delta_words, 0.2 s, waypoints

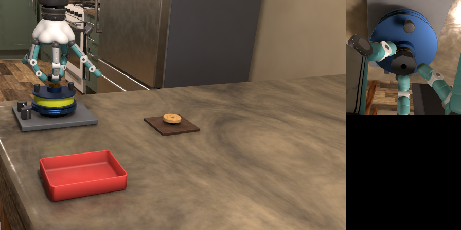R -292 294 1035, 0 100 0, -27 0 -96, 42, tips 0 -29 147, 111 -36 131, 17 24 147, -17 23 146, -113 -37 129. Base. Camera 421, 3 34 94, 100 -10 0

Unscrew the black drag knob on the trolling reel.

R right 0 tipaway 0 close 4t500503500i502499498m498497500r501498501l499500499
